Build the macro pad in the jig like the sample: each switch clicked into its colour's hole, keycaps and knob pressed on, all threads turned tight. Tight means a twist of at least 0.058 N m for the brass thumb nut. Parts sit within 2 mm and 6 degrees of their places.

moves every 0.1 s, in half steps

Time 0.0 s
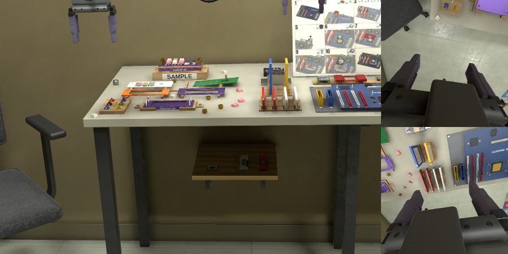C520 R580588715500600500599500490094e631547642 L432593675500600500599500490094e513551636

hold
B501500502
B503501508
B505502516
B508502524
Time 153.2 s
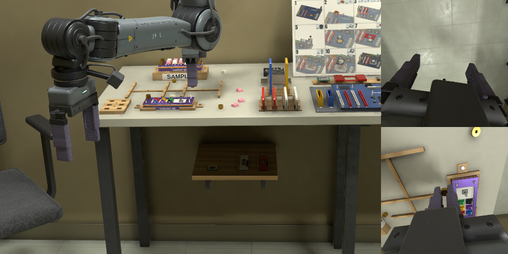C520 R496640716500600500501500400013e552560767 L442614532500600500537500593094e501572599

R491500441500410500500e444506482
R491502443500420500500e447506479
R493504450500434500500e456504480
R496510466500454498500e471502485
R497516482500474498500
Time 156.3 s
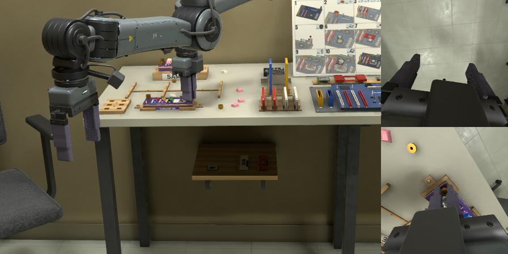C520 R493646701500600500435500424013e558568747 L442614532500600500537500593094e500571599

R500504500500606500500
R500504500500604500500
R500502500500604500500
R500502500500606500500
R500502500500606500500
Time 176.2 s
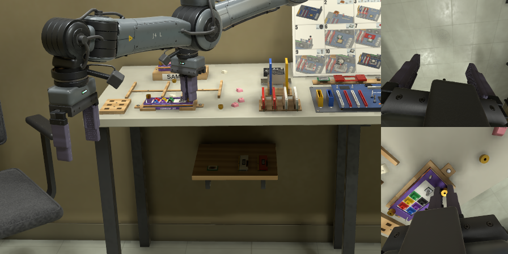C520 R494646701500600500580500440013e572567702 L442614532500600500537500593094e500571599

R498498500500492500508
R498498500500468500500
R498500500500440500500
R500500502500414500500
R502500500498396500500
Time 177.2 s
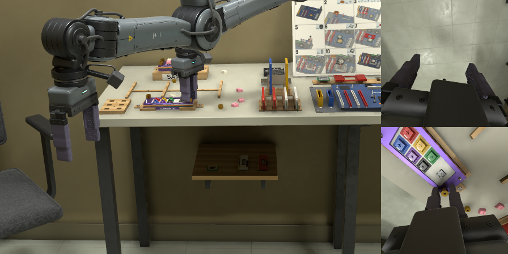C520 R493646701500600500555500583021e576568725 L442614532500600500537500593094e500571599

R500500498500388500500
R498500500500388500500
R500500500498390498500
R502500498498390498500
R500500498500388500500
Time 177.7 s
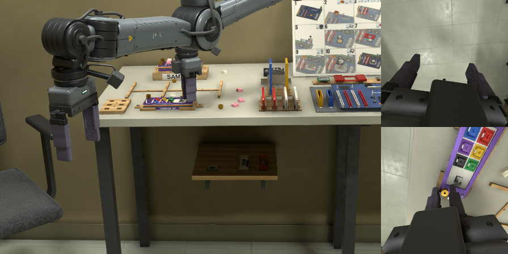C520 R494646701500600500452500588021e575568732 L442614532500600500537500593094e500571599

R498500500500388500500
R500500500500390500500
R502500500500390500500
R502500500500388498500
R498500498498388498500
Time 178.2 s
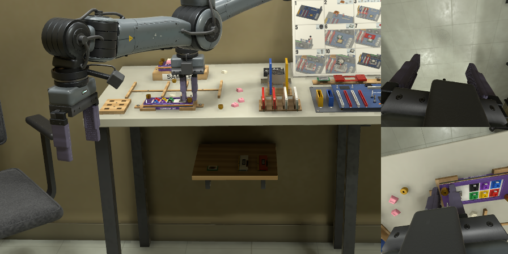C520 R494646701500600501400500509021e569568740 L442614532500600500537500593094e500571599

R498500498498388500500
R500500500500390500500
R500500502500390498500
R500500500500388498500
R500500498500388500500
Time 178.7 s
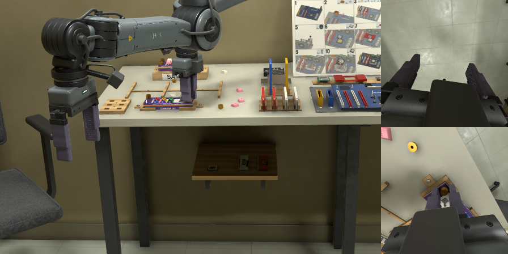C520 R493646701500600500455500410021e556568749 L442614532500600500537500593094e500571599

R500500500500390500500
R500500502500390498500e440482539
R500500500500390498500
R502500498500390498500
R500500500500388500500e447476530
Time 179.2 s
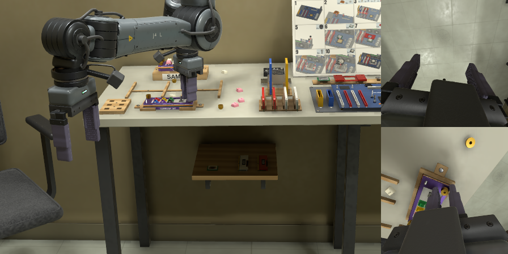C520 R493646701500600501558501418021e539562761 L442614532500600500537500593094e501571599

R500500500498388500500
R502500500498388498500
R500500500500392498500
R498500498500404500500e459478510
R500500498500420500500
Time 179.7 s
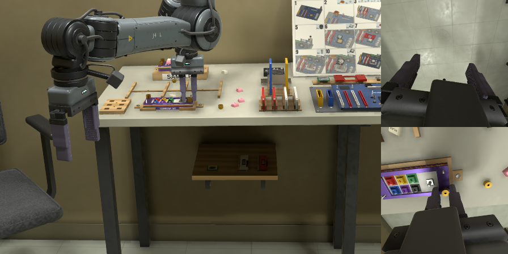C520 R493646701500600500600500497021e525555767 L442614532500600500537500593094e500571599

R502500500500454500500
hold
hold
hold
R500500500500502498486
R500500500500508500500
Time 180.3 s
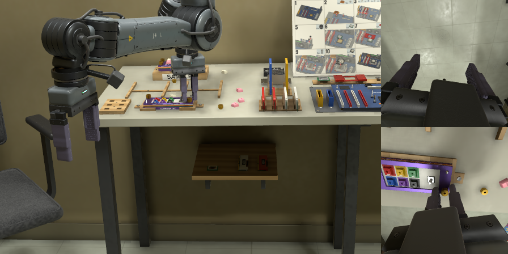C520 R494646701500600500598500517021e523553767 L442614532500600500537500593094e500571599

R498500498500530500500
R500500500500550500500
R502500500500548500500
R500500500500540500500
R500500500500536500500
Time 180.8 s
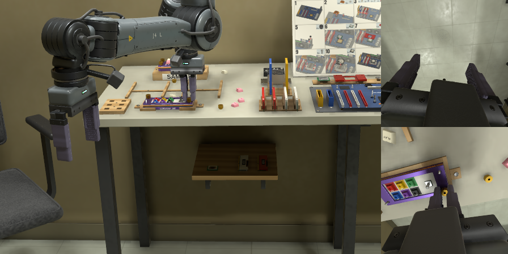C520 R493646701500600500598500480013e527556766 L442614532500600500537500593094e500571599

R500500500500534500500e521510494
R500500500500534500500
R500500500500540500500
R500500500500564500500
R500500500500590500500
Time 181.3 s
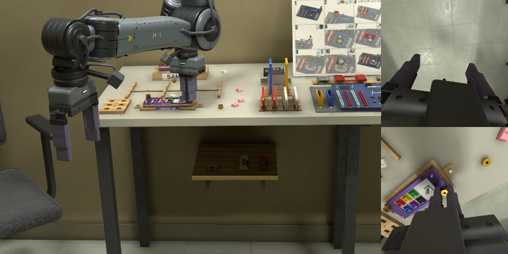C520 R493646701500600500585500447013e533559764 L442614532500600500537500593094e500571599

R500500500500602500500e553526476
R500500500500600500500
R502500500500574500500
R502500500500546500500
R500500500500536500500
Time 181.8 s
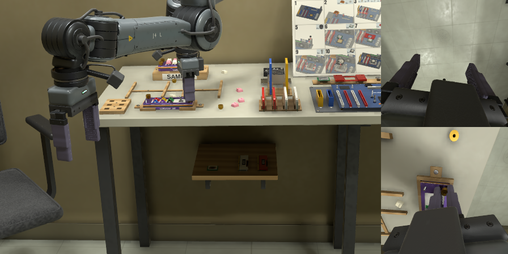C520 R493646701500600500519500402013e544564759 L442614532500600500537500593094e500571599

R500500500500534500500
R500500500500534500500
R500500500500540500500
R500500500500564500500e539514470
R500500500500584500500
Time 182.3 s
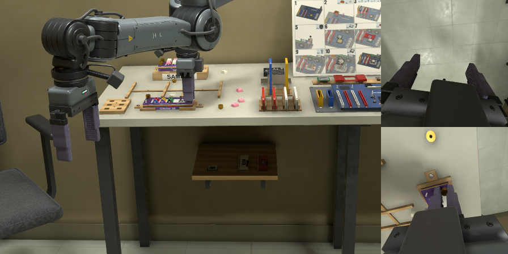C520 R493646701500600500472500404013e551566754 L442614532500600500537500593094e500571599

R502500500500572500500
R502500500500548500500
R500500500500536500500
R500500500500534500500
R500500500500534500500
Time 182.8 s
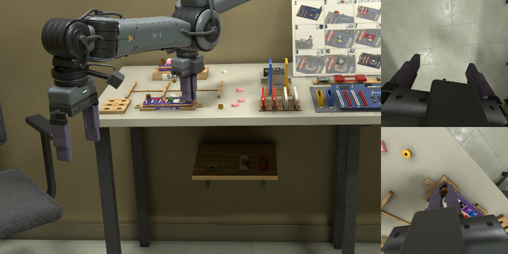C520 R493646701500600500429500429013e559568748 L442614532500600500537500593094e500571599

R500498500500538500500
R500498500500564500500
R500500500500586500500
R502500500500572500500
R500498500500546500500
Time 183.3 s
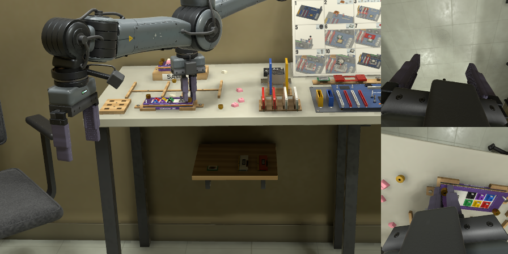C520 R494646701500600500402500482013e566569742 L442614532500600500537500593094e500571599

R500498500500536500500
R500500500500534500500
R500500500500534500500
R500498500500534500500
R500498500500534500500
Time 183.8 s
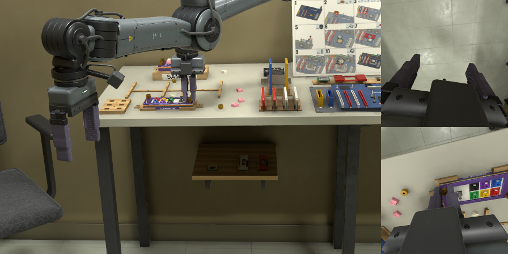C520 R494646701500600500401500516013e569569739 L442614532500600500537500593094e500571599

R500500498500534500500
R500500500500490500500
hold
hold
hold
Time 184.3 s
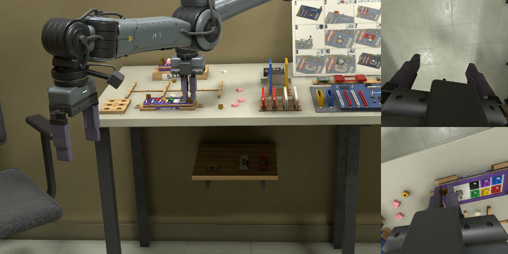C520 R494646701500600500402500518013e570569739 L442614532500600500537500593094e500571599

hold
R500500500500526500500
R500500500500554500500
R500500500500576500500
R500500500500592500500
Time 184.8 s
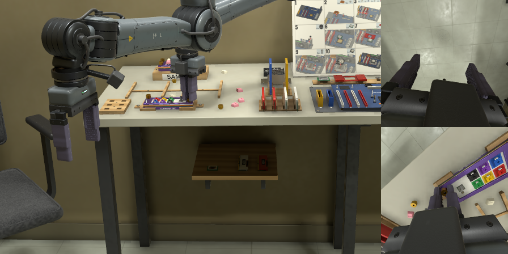C520 R494646701500600500415500553013e572568737 L442614532500600500537500593094e500571599

R500500500500598500500
R500500500500598500500
R500500500498598500500
R500500500498598500500
R500500498500598500500
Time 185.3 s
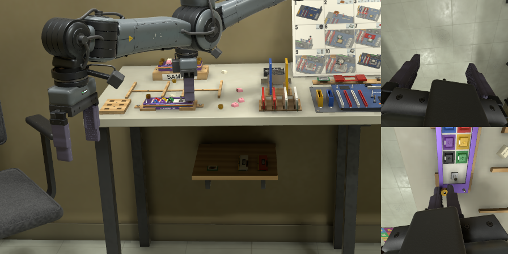C520 R494646701500600500503500600013e576568731 L442614532500600500537500593094e500571599

R500500498500598500500
R500500500500598500500
R500500500500598500500
R500500500500598500500
R500500502500594500500
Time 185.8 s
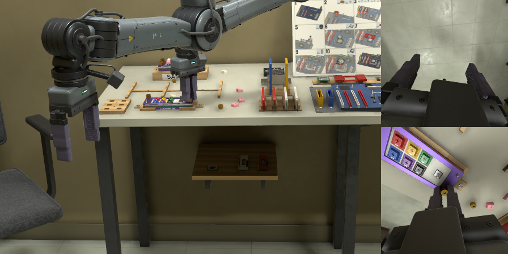C520 R493646701500600500583500556014e576569724 L442614532500600500537500593094e500571599

R500500502500572500500
R502500500500546500500
R500500500500534500500
R500500500500532500500
R500500500500532500500
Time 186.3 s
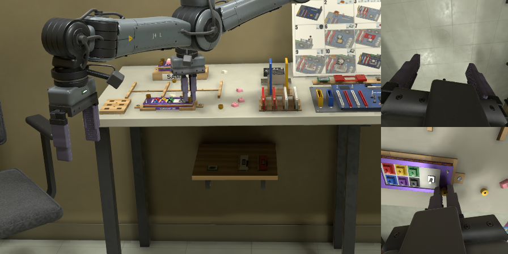C520 R493646701500600500599500516013e575569718 L442614532500600500537500593094e500571599

R500500502500534500500
R500500502502534500500
R500500500500486500500
hold
hold
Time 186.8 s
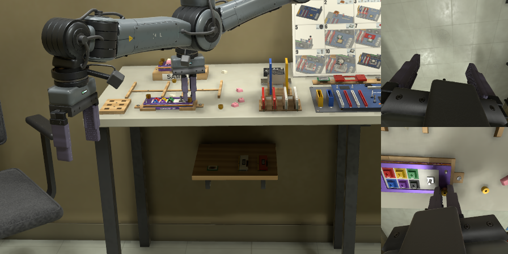C520 R494646701500600500599500513013e575569717 L442614532500600500537500593094e500571599

hold
hold
R500500498500500500510
R500500498500500500508
hold
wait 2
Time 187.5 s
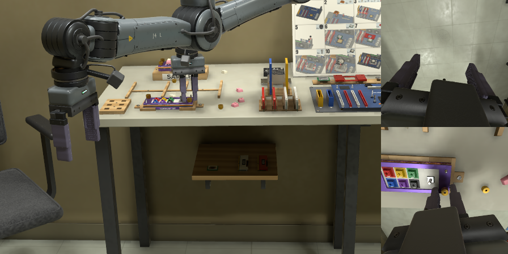C520 R493646701500600500599500513021e575569717 L442614532500600500537500593094e500571599

hold
hold
hold
R500484500500478500505
R502468500500452500500
R509472502500424500500
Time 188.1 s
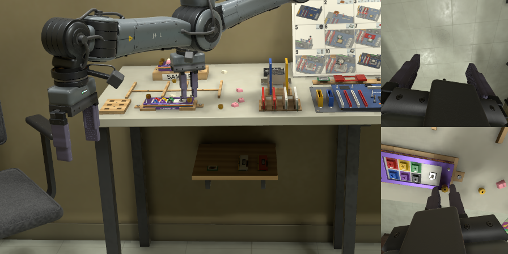C520 R493644701500600500597500525021e575569723 L442614531500600500537500593094e500571599

R516484499500402500500
R520490496500394500500
R522494496500394500500
R522498496500394500500
R522498496500392498500
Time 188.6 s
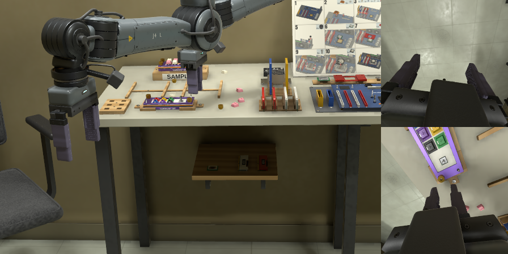C520 R498640700500600500536500593026e580566734 L442614532500600500537500593094e500571599

R520500496500392498500
R518500497498394500500
R520500498498394500500
R520500498500394500500
R518500499500394500500
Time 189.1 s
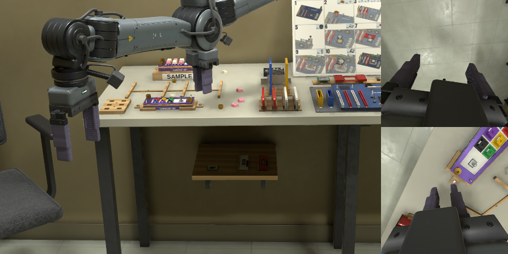C520 R505640699500600500429500571026e583564740 L442614532500600500537500593094e500571599

R518498497500394500500
R520500496500392500500
R520502496500392500500
R520502496500394498500
R522500496500394498500
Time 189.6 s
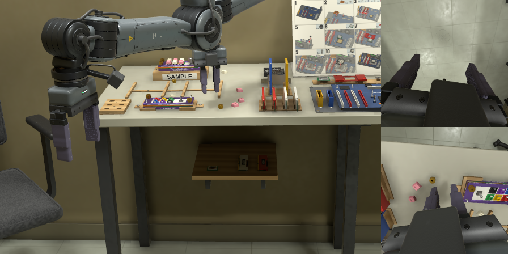C520 R509640699499600500401500485026e579564748 L442614532500600500537500593094e500571599

R523502494500394500500
R524504498500396500500
R522508500500408498500
R520512496500428498500
R514508497500460498500
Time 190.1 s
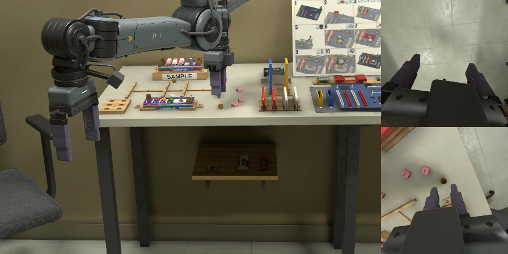C520 R515641698500600500456500410026e566562760 L442614532500600500537500593094e500571599

R504502499500488500500
hold
hold
R500514500
R500526500498500498500
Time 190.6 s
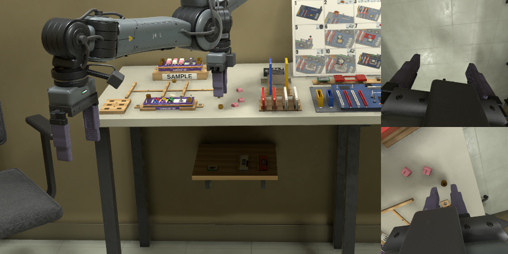C520 R517643697500600500466500406026e564561762 L442614532500600500537500593094e500571599

R498528502
R500526500
R502522498
R500520500
R500518500
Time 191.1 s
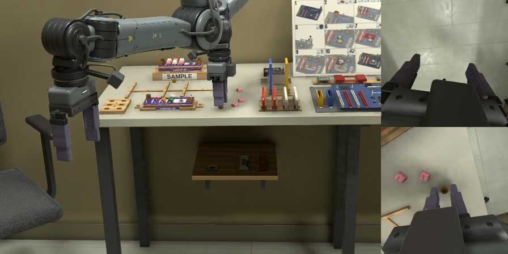C520 R517650697500600500466500406026e560561764 L442614532500600500537500593094e500571599

R500514500
hold
R500502500
hold
hold
R500500500500500500481
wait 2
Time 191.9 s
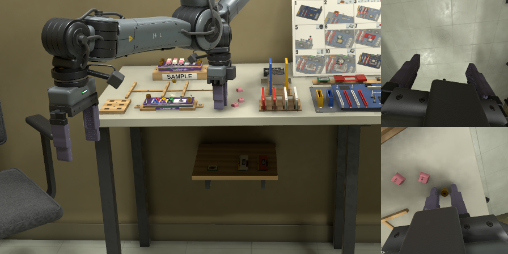C520 R517652697500600500466500406026e559561765 L442614532500600500537500593094e500571599

hold
hold
hold
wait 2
R500496500
R500492500
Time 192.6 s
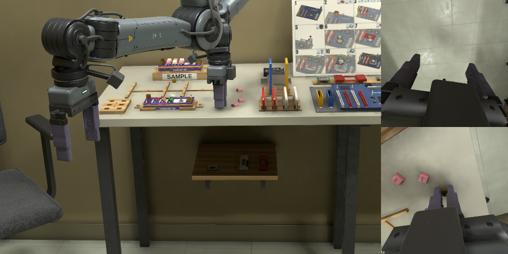C520 R517652697500600500466500406013e559561765 L442614532500600500537500593094e500571599

R500486500
R498480500500498500500
R490464500500490500500
R476450502500480500500
R444460506500468500500e495526450
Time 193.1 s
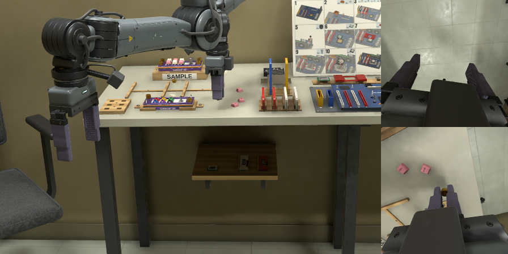C520 R514643698500600499474499403013e561562762 L442614532500600500537500593094e500571599

R412480510502458500500e459530442
R394492511502452500500e423522455
R392498512500448500500e402508477
R395500513500446500500e399496490
R399500513500448500500e404488495
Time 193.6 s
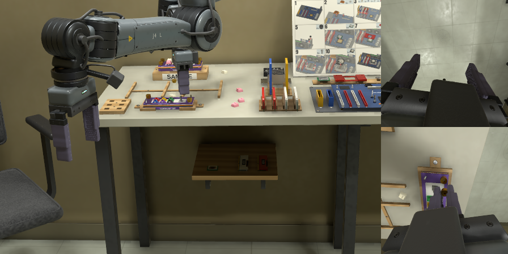C520 R487641701500600500521500402013e541566753 L442614532500600500537500593094e500572599

R404500509500454500500e414482495
R414500508500462500500
R428500507500470502500
R440504507500476502500
R456510506498484500500
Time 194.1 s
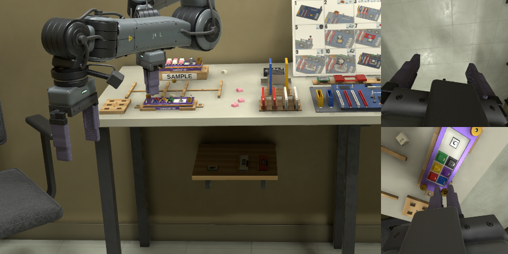C520 R465641704500600500553500415013e521561752 L442614532500600500537500593094e501571599

R470514503498490500500
R486510503
R496504501
hold
R500500500
hold
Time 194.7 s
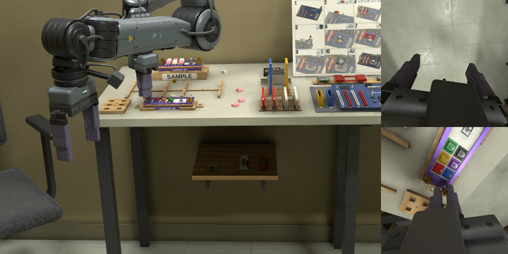C520 R460643705500600499557499418013e518559752 L442614532500600500537500593094e500571599

R502502500502500500500
R502504500
R502504500
R500504500
R500506500
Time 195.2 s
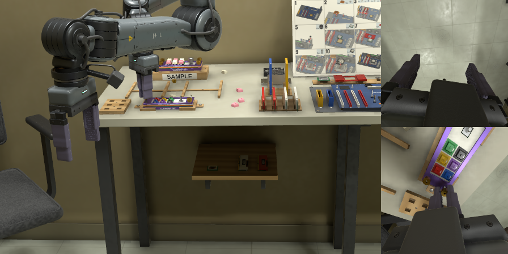C520 R461644705500600500557500418013e518559751 L442614532500600500537500593094e500571599

R500506500
R500506500
R500508500
R500506500
R500504500
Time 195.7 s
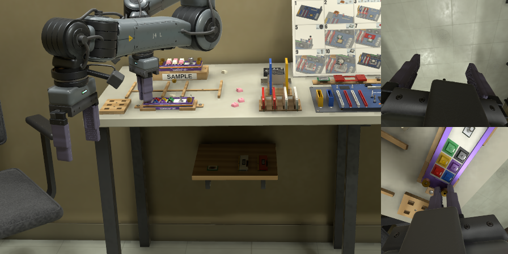C520 R461646705500600500557500418013e518559751 L442614532500600500537500593094e500571599

R500504500
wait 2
R500504500500526500500
R500504500500554500500e524518485
R500504500500578500500
R500504500500596500500
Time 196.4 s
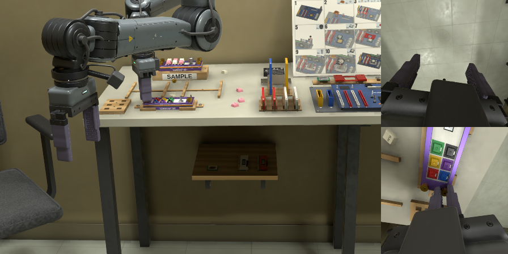C520 R461646705500600500532500405013e522563748 L442614532500600500537500593094e500572599

R500504500500602500500e544524465
R500504500500602500500
R500504500500604500500
R500504500500604500500
R500504498500604500500
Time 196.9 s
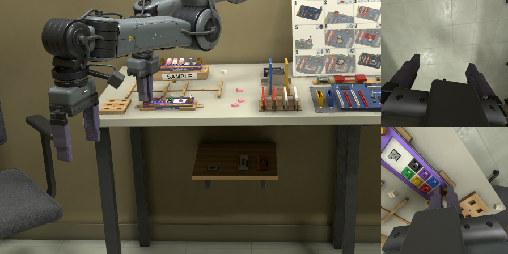C520 R461646705500600500432500426013e533568738 L442614532500600500537500593094e500571599

R502504498500602500500
R502504498498602500500
R502504500498604500500
R502504500500604500500
R500504498500604500500
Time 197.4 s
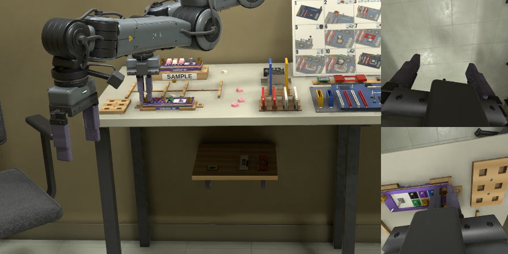C520 R461646705500600500401499515013e542571730 L442614532500600500537500593094e500571599

R500502498498604500500
R500502498498602500500
R500502500498602500500
R500502500498604500500
R500502500500604500500
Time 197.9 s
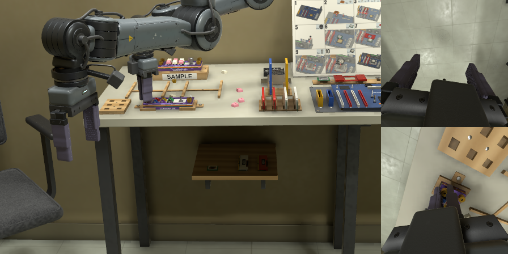C520 R461646705500600500458500591013e547572724 L442614532500600500537500593094e500571599

R500502500500604500500
R500502500498604500500
R500502500498602500500
R500502500500602500500
R500502500500604500500
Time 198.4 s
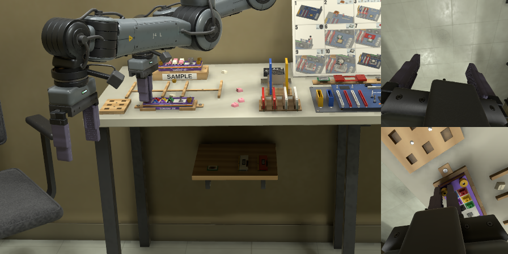C520 R461646705500600500543500590013e547572719 L442614532500600500537500593094e500571599

R500502500498604500500
R502502500498604500500
R502502500500602500500
R502502500500602500500
R502502500498602500500
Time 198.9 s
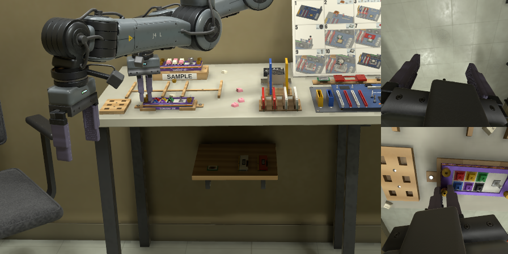C520 R461646705500600500600500504013e544571710 L442614532500600500537500593094e500571599

R502502500498602500500e489496476
R502502500500602500500e497500496
R502502500500602500500e501500504
R502502500500602500500e501500504
R502502500500600500500e500500500
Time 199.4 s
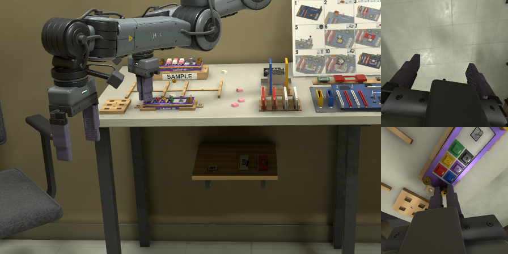C520 R461646705500600500558500419013e543570707 L442614532500600500537500593094e500571599

R502502500500588500500e497500496
R502502500500572500500e497500496
R502502500500542500500
hold
hold
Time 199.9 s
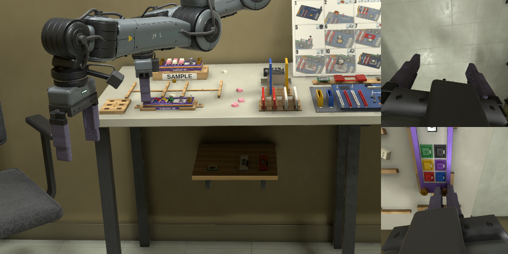C520 R461646705500600500508500400013e543570706 L442614532500600500537500593094e500572599

R502502500500496500510
R502502500500490500508
R502502500500468500500
R502502500500440500500
R502502500500414500500
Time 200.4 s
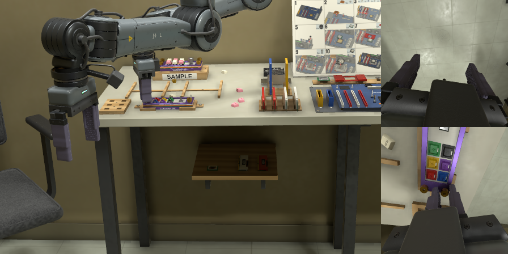C520 R461646705500600500532500405021e544571709 L442614532500600500537500593094e500572599

R500500500500396500500
R498498500500388500500
R498500500500388500500
R498500500498388500500
R500500500498388500500
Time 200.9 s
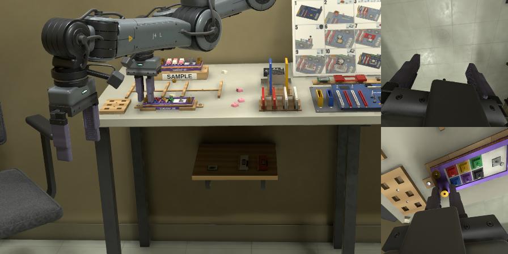C520 R461646705500600500598500482021e547572718 L442614532500600500537500593094e500572599

R502500500500388500500
R500500500500390500500
R498498500500390500500e492498524
R498500500500388500500
R500500500500388498500
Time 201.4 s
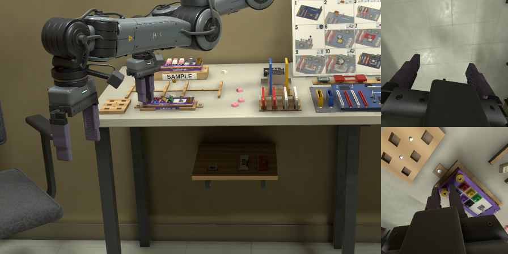C520 R461646705499600501562500579021e547572725 L442614532500600500537500593094e500571599

R502500498500390498500
R500500498498390500500
R500502500498388500500e472496525
R500500500500388500500
R500500500500388498500
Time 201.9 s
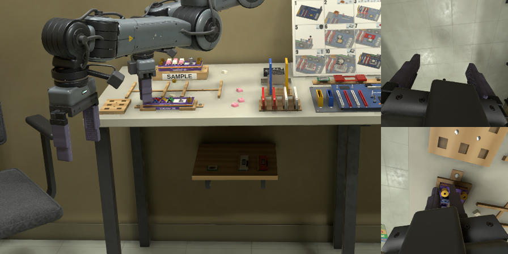C520 R461646705499600500459499591021e541571732 L442614532500600500537500593094e500571599

R500500498500388498500
R500500500500390500500
R500500502500390500500
R500500502500388498500
R500500498500388498500
